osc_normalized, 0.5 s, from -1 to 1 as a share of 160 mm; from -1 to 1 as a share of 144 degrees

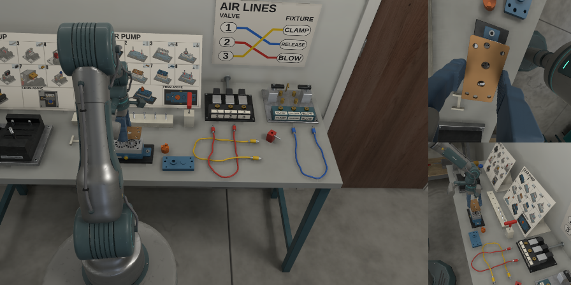R 453 177 974, -13 -5 -99, -95 -29 13, 59. Camera -329 -312 1928, 66 14 -73, 27 -96 6

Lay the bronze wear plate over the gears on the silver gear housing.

[0.001, 0.000, -0.072, 0.000, 0.000, 0.000, -0.10]
